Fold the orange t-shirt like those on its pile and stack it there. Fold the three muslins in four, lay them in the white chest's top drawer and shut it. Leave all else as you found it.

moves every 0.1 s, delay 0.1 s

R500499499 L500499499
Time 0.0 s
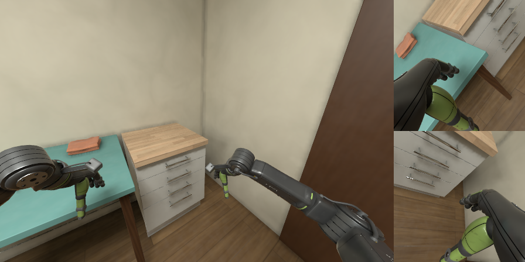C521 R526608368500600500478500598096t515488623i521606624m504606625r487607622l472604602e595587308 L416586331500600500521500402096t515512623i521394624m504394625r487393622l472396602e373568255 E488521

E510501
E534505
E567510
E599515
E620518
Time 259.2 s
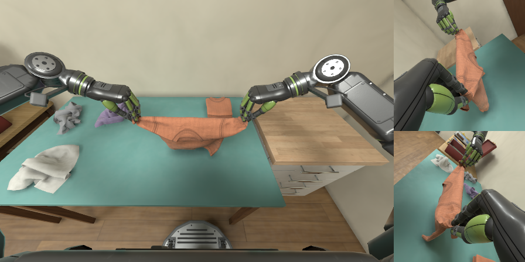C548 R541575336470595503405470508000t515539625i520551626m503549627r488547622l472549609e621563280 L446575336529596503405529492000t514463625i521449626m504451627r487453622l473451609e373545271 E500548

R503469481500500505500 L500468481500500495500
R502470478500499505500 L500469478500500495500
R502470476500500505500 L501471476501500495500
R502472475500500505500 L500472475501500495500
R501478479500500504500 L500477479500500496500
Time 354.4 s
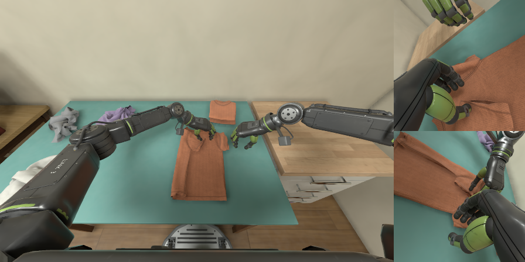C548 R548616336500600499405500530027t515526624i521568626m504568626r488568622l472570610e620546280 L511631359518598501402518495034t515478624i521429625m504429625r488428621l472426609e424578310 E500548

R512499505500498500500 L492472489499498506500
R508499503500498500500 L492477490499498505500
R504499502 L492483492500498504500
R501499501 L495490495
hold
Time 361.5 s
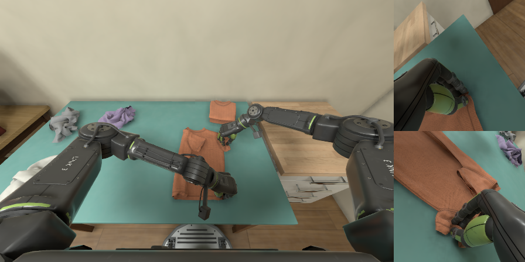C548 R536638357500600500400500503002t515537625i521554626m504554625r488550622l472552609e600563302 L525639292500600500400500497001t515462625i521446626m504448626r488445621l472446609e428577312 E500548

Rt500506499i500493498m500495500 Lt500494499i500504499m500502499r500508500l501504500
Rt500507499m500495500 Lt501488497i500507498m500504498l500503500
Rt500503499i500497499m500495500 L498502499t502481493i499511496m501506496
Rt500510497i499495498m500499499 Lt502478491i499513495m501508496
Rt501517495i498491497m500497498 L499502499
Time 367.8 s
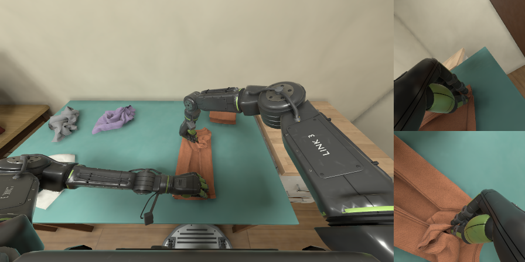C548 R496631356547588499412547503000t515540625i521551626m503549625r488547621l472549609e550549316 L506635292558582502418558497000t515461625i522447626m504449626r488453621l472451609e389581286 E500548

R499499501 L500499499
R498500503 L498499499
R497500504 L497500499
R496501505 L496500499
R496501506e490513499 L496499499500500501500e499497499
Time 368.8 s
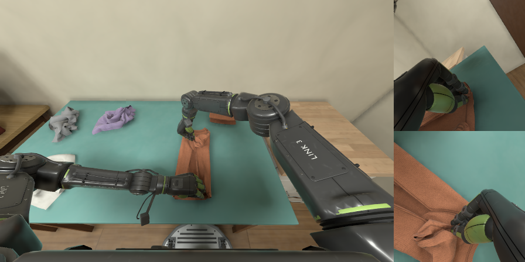C548 R493633361547588498412547503000t515540625i521551626m503549625r488547621l472549609e545556316 L503635292557582502418557497000t515461625i522447626m504449626r488453621l472451609e388579286 E500548

L501499499
hold
R501498499m501496498
Rt501513495i499493497m501501499r499505501l499505501 Lt501485495i498507497m500501498r499496501l499496500
R501498499t500497498i500508500m500512500r500511501l498511501 L500498499t500500498i499493500m500491499r499486501l499490501
R501498499500500501500t500485499i500518499m500520501r500521501l499523501e503507500 Lt500511499i499488499m500484499r500482500l499483501
Rt500481500i500518500m500516500r500516500l500517500e503507500 Lt500514500i499485500m500485500r500487500l501483500
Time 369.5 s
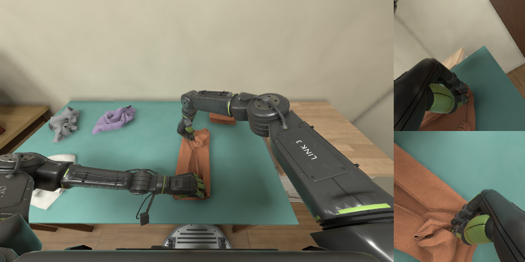C548 R493632361547588498412547503000t515540624i521554626m504555625r487554622l471556610e545556316 L503635292557582502418557497001t515460624i521445626m504445625r487445622l471445610e388578286 E500548

R501499498500500501500i500515499m500512500r501509499 L501498499t500514500i500489499r501492499l501489499
R501497499t500493500i500506500m500505500r500507499l502505499e503503499 Lt500506500i500495500r500495500l501494499
R501498499500500501500e502507500
R501499499500500501500l501503499e503506499 L500499498
R501498499
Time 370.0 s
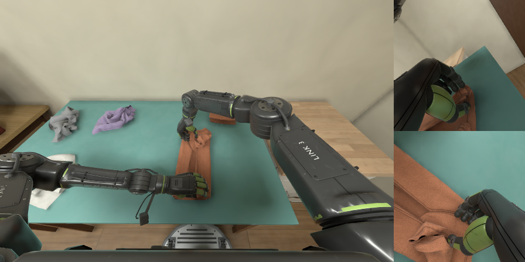C548 R493632361545589498411545503034t515522624i521572625m504571625r488570621l472572610e547559316 L503635292557582502418557497027t515474624i521432626m504432625r488433622l472430609e387578286 E500548

R501498499500500501500 L500498499
hold
hold
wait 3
R500498498
hold
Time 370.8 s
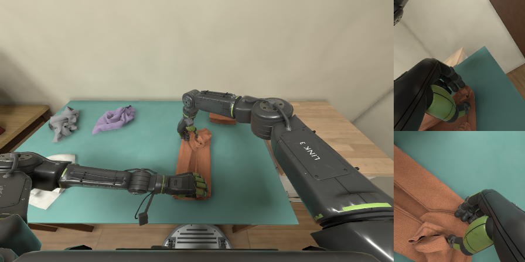C548 R493632361544590498410544503034t515522624i521572625m504571625r487572621l472574609e548559316 L502634292557582502418557497027t515474624i521432626m504432625r488432622l472430609e387578286 E500548

hold
hold
R501495499501500504500 L499499499
R502490498501500508500 L496499499
R505486498501501511500 L494498499
R507485497500501513500 L492497499
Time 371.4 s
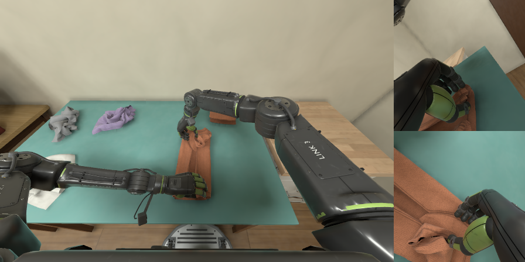C548 R492630361539592499408539503034t515522624i521572625m504571625r487572621l472574609e552559316 L501634292557582502418557497027t515474624i521432626m504432625r487432622l472430609e387577285 E500548

R508487497500500514500 L491497499
R509491497501500513500 L491497499
R512494497501500513500 L492494501499499502500
R515497497500500513500 L492491503499498505500
R521499497500500513500 L493487505500497509500
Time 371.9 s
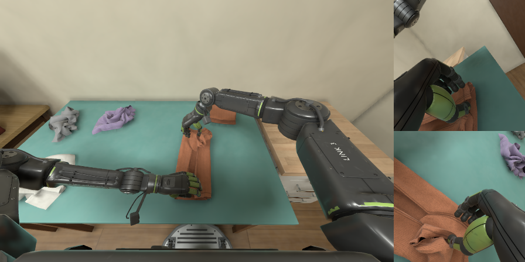C548 R495625360518598500402518504034t515522624i521572625m504571625r487572621l472574609e570560315 L496633292557582502418557497027t515474624i521432626m504432625r487432622l472430609e384571284 E500548

R525500497501500513500 L494483508500495513500
R526500497501500513500e533512486 L494481510498493515500
R523501497500500511500 L493482511498492516500
R517501498500500509500 L493485511498492514500e503477508
R510501498500500507500 L492487511498493512500e506477509
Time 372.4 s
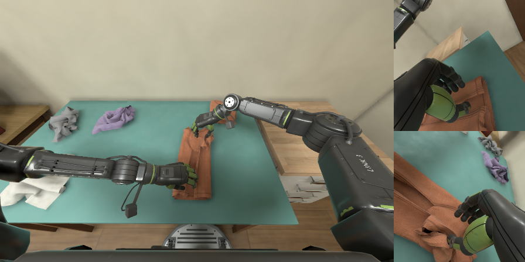C548 R507625359491600501400491504034t515522624i521571625m504571625r487572621l472574609e587567308 L490625297535594505407535486027t515474624i521432626m504432625r487432622l472430609e381561285 E500548

R505502499500500505500 L491490512498493511500
R501503499500500504500 L491492512498492509500
R500506499500500503500 L490493514498492508500
R500507499500500502500 L490493515498493507500
R499509499500500502500 L490494515498492507500
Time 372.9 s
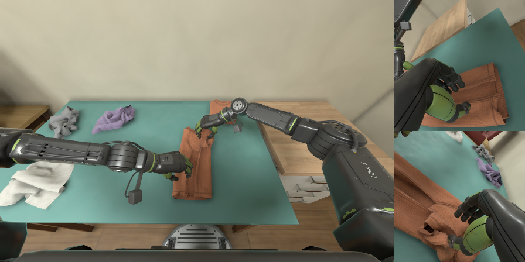C548 R509627358482598501402482504034t515522624i521571625m504571625r487572621l472574609e591572305 L484619304515599504406516471027t515474624i521432626m504432625r487432622l472430609e383550287 E500548

R498510499500500502500 L489496515498492506500
R498508499 L491497513498494505500
R499505498 L494498509499495503500
L497499504
R500500499
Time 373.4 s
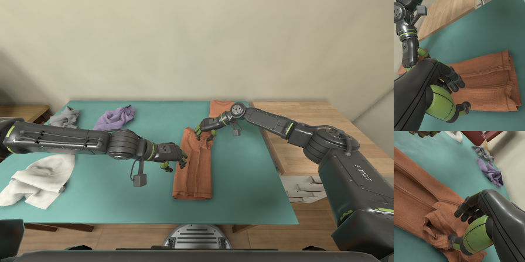C548 R508631358479598501402479504034t515522624i521571625m504571625r487572621l472574609e590576304 L479618312505600502409505458027t515474624i521432626m504432625r487432622l472430609e384546288 E500548

hold
R500499499
Rt500500501
R497499499 L499498500500499501500
R492499500 L496497502499498502500
R487499500 L492496504499498502500
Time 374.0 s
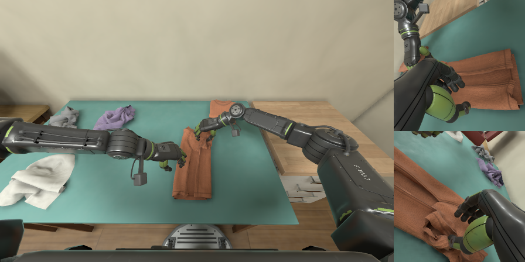C548 R507632358479598501402479504034t515522625i521571625m504571625r487572621l472574609e590576305 L478617312504600502410505457027t515474624i521432626m504432625r487432622l472430609e384546287 E500548

R483499501 L489496506499497503500
R479499501 L487495506499496503500
R479499500500500500500t500500499e483498507 L487495505499495502500e495493492
R478500500e482498507 L486495504500495501500e493494490
R476500500e480500507 L485495504500496501500
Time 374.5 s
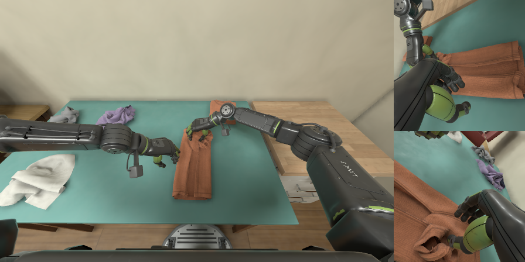C548 R497632359479598501402479504034t515522625i521571625m504571625r487572621l472574609e583577308 L471616316500600500413500450027t515474624i521432626m504432625r487432622l472430609e382543284 E500548

R475500500e480501506 L484495503500496501500
R475499501e479501506 L484495503500496500500
R479500500e480502505 L485495503500496500500
R485500500e485502503 L487495502500497500500
R493499501e491500502 L490496502500497500500
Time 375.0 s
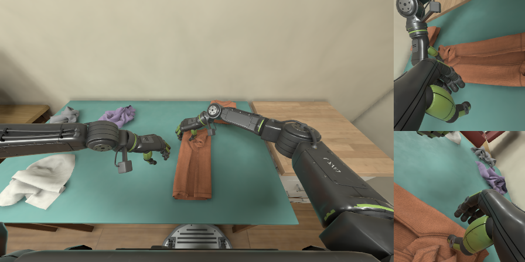C548 R484633360480598501402480504034t515522624i521571625m504571625r487572621l472574609e572577311 L463614318500600500417500444027t515474624i521432626m504432625r487432622l472430609e377542276 E500548

R500497502500502500500 L492497501500497501500
R504494503500504499500 L492497501500497501500
R506492503500506499500 L492498500500498500500
R508489503500509498500 L493498500501498500500
R510487504500511498500 L494498501501497500500
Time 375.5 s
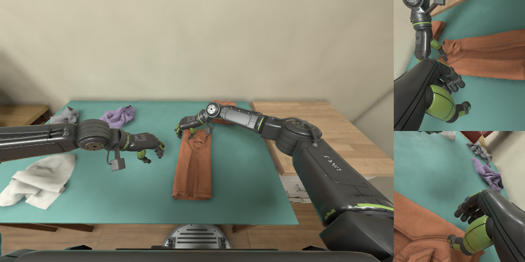C548 R484631361481598502402481509034t515522624i521571625m504571625r487572621l472574609e571575312 L458613319500600500420500440027t515474624i521432626m504432625r487432622l472430609e374543271 E500548

R514484505500512497500 L494497501e496506493
R518483505499514496500 L495498500500498500500e497508494
R522481506499516496500 L496499499
R526480506498516496500 L497498499500498500500
R525481506498514497500e515471496 L499498500
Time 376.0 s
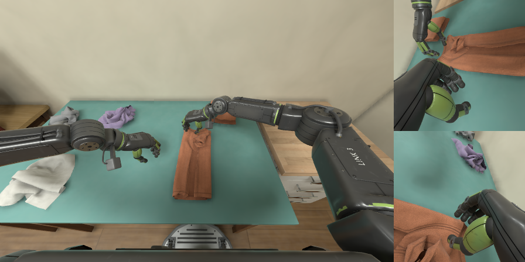C548 R492623365488599505407487534034t515522624i521571625m504571625r487572621l472574609e580562312 L454612320500600500422500437027t515474624i521432626m504432625r487432622l472430609e372546267 E500548

R520486504499511498500 L500498500
R513491502499507498500
R506496500499503499500
hold
hold
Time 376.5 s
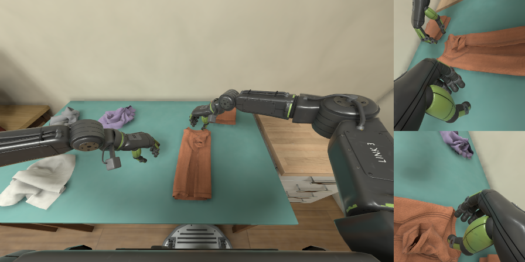C548 R501617367492600504414491550034t515522624i521571625m504571625r487572621l472574609e585553311 L453612320500600500423500436027t515474624i521432626m504432625r487432622l472430609e371546267 E500548

R501499499 L502499500t500501500i500499500m500499500r500499500l500499500
R504499500500503500500 L505499506499497500500t500503500i500497500m500497500r500496500l500496500
R507499501499506500500 L508500515499495499500
R510500503498508500500 L512501523498493498500
R512501504497510501500 L515501529497491498500
R513500504497511501500 L516502531498491498500t500501500
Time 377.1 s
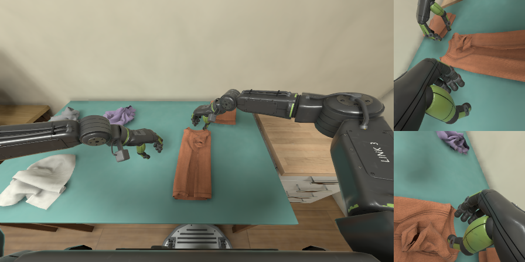C548 R504618368493600503418492557034t515522624i521571625m504571625r487572621l472574609e586552310 L456613326502600498428500431032t515477624i521429626m504429626r487428622l472426609e375545273 E500548

R512501503497511501500 L516503530498491498500
R511501503497511501500 L515504529498491497500
R510501503497511501500 L515504529499491497500
R510502503497510501500 L516505529499491497500
R509503503497510501500e499496500 L516505528499491498500e520502522
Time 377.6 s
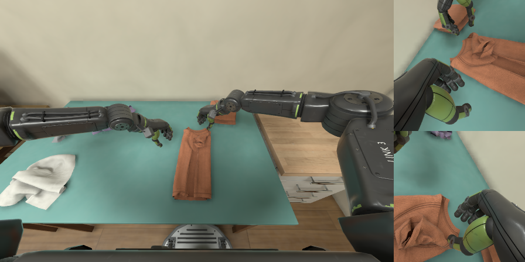C548 R509618370491600499430494572034t515522624i521571625m504571625r487572621l472574609e588550309 L464615342507600494439499420033t515478624i521429626m504429626r487428622l472426609e384545288 E500548

R508503504497511501500 L515506528499492498500e521503521
R506503503498510502500 L515506528499492497500e523505521
R505505503498510502500 L515508527499492497500e522507519
R505507503497510502500 L515510527500492497500e524509519
R505509503497510502500 L516513526500493497500
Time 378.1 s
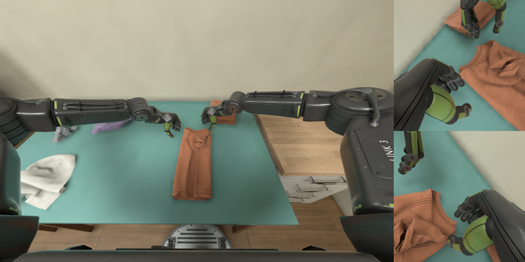C548 R513621373486599495448497585034t515522624i521571625m504571625r487572621l472574609e588548309 L474619359514599492454499411033t515478624i521429626m504429626r487428622l472426609e396547300 E500548

R505510502498510503500 L515514525499493498500
R504511502498510503500 L515515525499493498500
R504512502498509502500 L515515524500493498500
R503510501499507502500 L512513519501495498500
R501507500499505502500 L508509512501497498500
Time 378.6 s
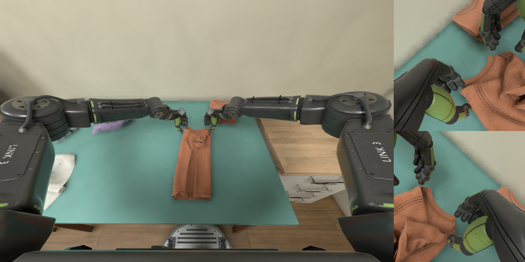C548 R515627375481598493465499593034t515522624i521571625m504571625r487572621l472574609e588551309 L482627374519598492466499406033t515478624i521429626m504429626r487428622l472426609e409554308 E500548

R500502500 L503504505
hold
hold
hold
hold
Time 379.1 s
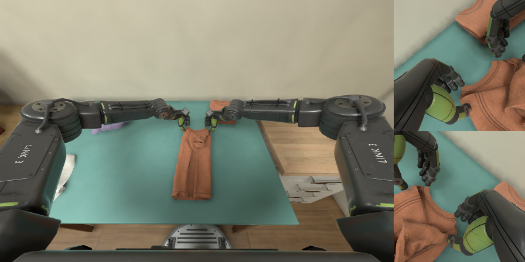C548 R515629375478597493469500595034t515522624i521571625m504571625r487572621l472574609e587553309 L484629378521597493469500405033t515478624i521429626m504429626r487428622l472426609e413556309 E500548

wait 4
R499503500 L499502500
R498508501 L500506501
R498510501500501500500 L501509501
R498509502e491504504 L500509501500499500500
R498509501 L500508502
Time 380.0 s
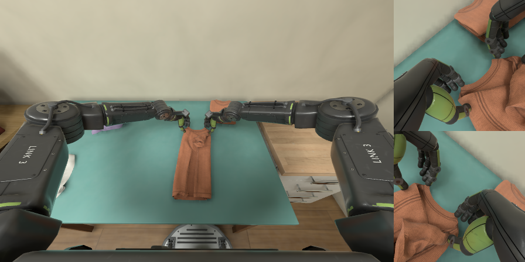C548 R515632376479597493469500595034t515522624i521571625m504571625r487572621l472574609e586555310 L484632378521597493469500405033t515478624i521429626m504429626r487428622l472426609e413558310 E500548

R498508501 L500507501
R499506500 L500504500
R499500499500500500500
hold
L500499498
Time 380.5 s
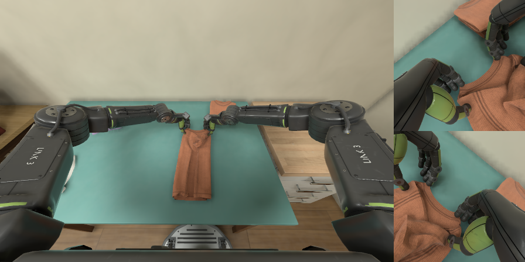C548 R514637377479597493469500595034t515522624i521571625m504571625r487572621l472574609e584557310 L484636380521597493470500405033t515478624i521429626m504429626r487428622l472426609e415561310 E500548

hold
hold
hold
R499499499
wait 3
R500500498 L501500499
R500501498 L501501499
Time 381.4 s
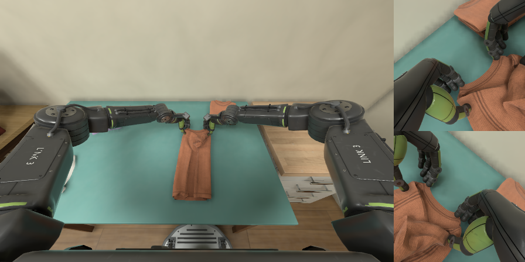C548 R514637377479597493469500595034t515522624i521571625m504571625r487572621l472574609e583557311 L484636379521597493470500405033t515478624i521429626m504429626r487428622l472426609e415561310 E500548

R501502498 L502502499500501500500
L502502499
Lt500500501
hold
R500500499
Rt500500501
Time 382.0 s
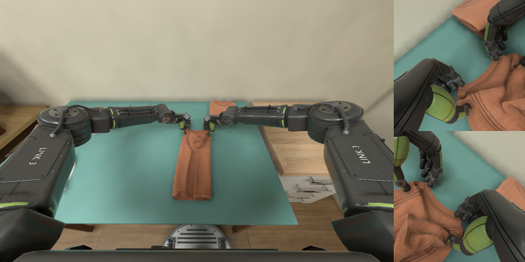C548 R514637377479597493469500595034t515522624i521571625m504571625r487572621l472574609e584558311 L485637380521597493469500405033t515478625i521429626m504429625r487428622l472426609e416562310 E500548

hold
Rt500501501
R500500498 L500501499t500501500
R499501498
Lt500501499
Rt500499499
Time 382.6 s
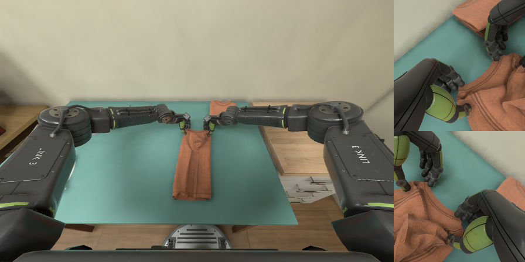C548 R514638377479597493469500595033t515523625i521571625m504571625r487572621l472574609e583558311 L485638380521597493469500405033t515477625i521429626m504429625r487428622l472426609e416562311 E500548

R500501499 L500501498
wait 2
Rt499500500
hold
Rt499501500i500497500m500498500r500498500l500497500 Lt500499501i500503500m500502500r500503500l500502500
Rt500504500i500495500m500495500r500496500l500495500 Lt500496501i500506500m500505500r500505500l500505500
R500501498i500495500r500496500l500495500 L500501498i500506500r500505500
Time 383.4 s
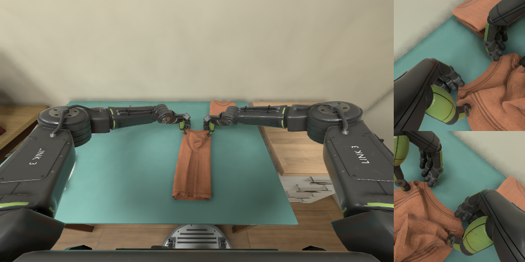C548 R514638377479597493469500595033t515522624i521571625m504571625r487572621l472573609e583558311 L485638380521597493469500405033t515478624i521430626m504429625r487429622l472426609e416562311 E500548

Ri500495500m500495500r500496500l500495500 L500501497t500494500i500506500m500505500r500505500l500505500
R500501497t500503500i500495500m500495500r500496500l500495500 Lt500493500i500506500m500505500r500505500l500505500
Rt500503500i500495500m500495500r500496500l500495500 L499502498i500506500m500505500r500505500l500505500
R501501498t500503500i500494500m500495500r500496500l500495500 L499501498t500494500i500507500m500505500r500505500l500505500
R501501498t500503500i500494500m500495500r500496500l500495500 L499501497t500493500i500507500m500505500r500505500l500505500
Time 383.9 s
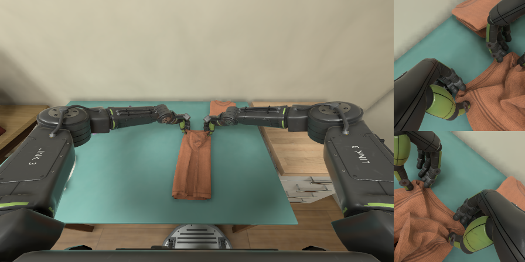C548 R514638377479597493469500595021t515527624i521563626m504563625r487565621l472565609e584558311 L485638379521597493469500405018t515471625i521439626m504437625r487437622l472435609e415562311 E500548

R500501498t500504500i500494500m500495500r500496500l500495500 Lt499493500i500507500m500505500r500505500l500505500
R500502497i500494500m500495500r500496500l500495500 L500502498t499492499i500507499m500506499r500505500l500506500
Rt500499500i500494500m500495500r500496500l500495500 L500502498t499492499i500507499m500506500r500505500l500506500
R501501498i500494500m500495500r500496500l500495500 L499501498t499492499i500506499m500506500r500506500l501506500
Ri500494499m500495500r500496500l500495500 Lt499497499i500505499m500506500r500506500l501506500
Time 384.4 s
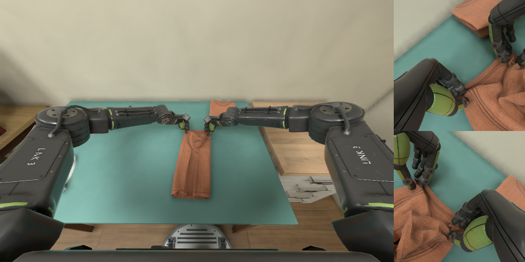C548 R514638376479597493470500595011t516530624i521555626m504557625r487560621l472558609e584558311 L485638379521597493469500405005t516465625i521448626m504443626r487443622l472442609e415562310 E500548

Ri500494499m500494500r500495500l501495500 L500502499m500507499r500506500l500506500
R500502498m500494500r500495500l501495500 L500502498i499502499m501508499r500505500l500505500
Ri500497499m500494500r500495500 Lt500490497i499504498m501503498
Rt499508499i499497499m500498499r500493500l500497500 Lt500483495i499507497m501503497
Rt500515497i499495498m501498498 Lt501477493i499511496m500503497
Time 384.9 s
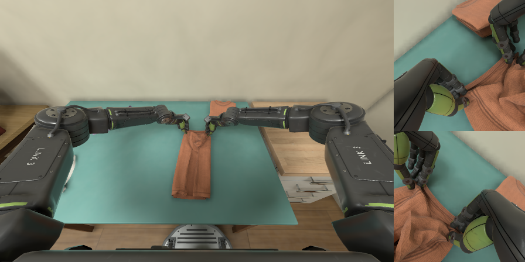C548 R514638376478597493470500595004t516528624i521546624m504548626r487552621l473550609e584558311 L485637379521597493469500405001t516465625i521450625m504450626r487452622l472451610e415562310 E500548

Rt501521495i499492497m501497498 Lt501478492m500505497
Rm501496498
Rm500495498 Lt501479492i497512495
R500499498t500517494 L500499499
R500492498501501500500m500494497 L500493497501502500500
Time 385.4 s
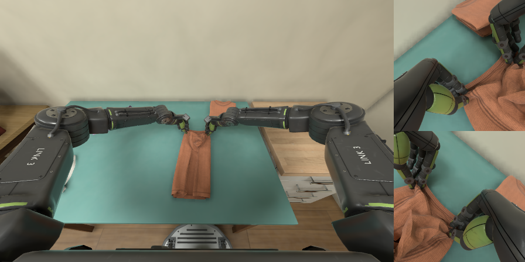C548 R514638376479597493469500595000t517533624i522546624m504548625r487547621l472549609e584558311 L485638378521597493469500405000t516463625i522450626m504449625r487453622l472451609e415562310 E500548

R500484497502503501500t500517494 L499485496502503499500
R500475495504504501500t500512496i498493497m501496498 L499476493504503499500t501484494i500511496m501504498
R500471492505503501500t500507498i498496498m500498499 L499471490505503498500t501489497i500508497m501502499
R500470490506501501500 L498470488506501498500i500508497
R499473488506500502500 L498473486506499498500
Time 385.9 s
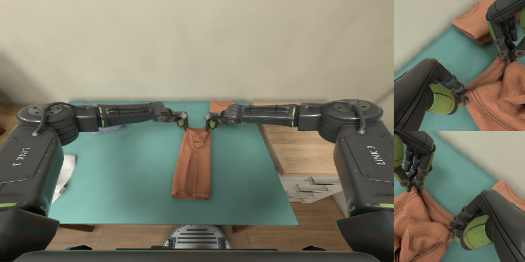C548 R514629374477597499474495596000t516534624i522547625m504547625r487547621l472549609e589555308 L484629376523597497464505407000t515462625i521449626m504449625r487453622l472451609e409558308 E500548

R499474485507500502500 L499475484507498497500
R500476483508500502500e517497490 L499475483508497497500
R499477482508500502500t501508498e515497491 L499476481508497497500
R499478481507499502500t500507498e515499490 L499478478507497498500t501487496
R499480479507499501500e513500490 L499480477507497499500t500488496e486501488
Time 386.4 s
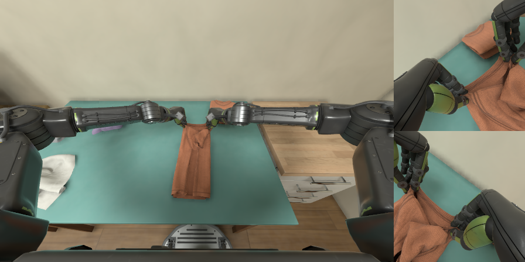C548 R514615366474596513474480595000t515534624i521548625m503547625r487547621l472549609e598552303 L483615368527596512469520407000t515463625i521450625m504449625r487453622l472451609e398556301 E500548

R500484480507499501500t501509498i499494498e511501493 L499484478506497499500t501486495i499508497m500503499e488501491
R499486485506499501500t501507498 L500486483505498499500t501487496i499507498e491501493
R500494488503500500500t501509498 L500495487503499500500i499508497e495503496
Rt501507498 L500494495t501488497i500507498m500502499
Ri500495498 L500499498
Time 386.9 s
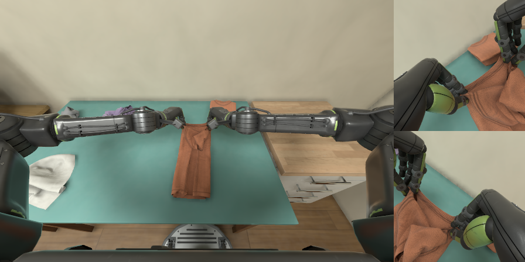C548 R513606358472593523474469591000t515534624i520547625m503547625r487547621l472549609e604552299 L483606359528593523474531409000t515462625i521449626m504449625r487453622l472451609e392557297 E500548

hold
Lt500488496m500503499
hold
hold
Li498508497
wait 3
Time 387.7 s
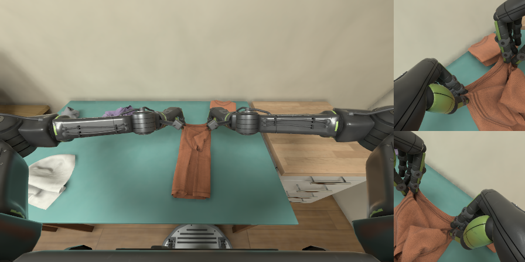C548 R513607358472593523474469591000t515534624i521547624m503547625r487547621l472549609e604552299 L483607358528593523474531409000t515463625i521450626m504449626r487453622l472451609e392557297 E500548

R500495491503500501500 L500495491503500499500
R499491484505500502500 L499492484505500498500
R499490481506500502500 L498491481506500498500
R499490482506500502500 L499490481506500498500
R499491483506500502500 L499491482506500498500
